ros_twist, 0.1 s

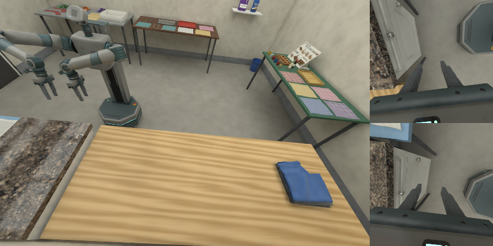R 592 -141 912, 26 1 -96, -96 -6 -27, 60. L 580 122 942, 8 0 -100, -99 -6 -8, 56. Base. Camera 1371 934 1752, -63 3 -77, -9 99 11

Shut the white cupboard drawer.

finished: true
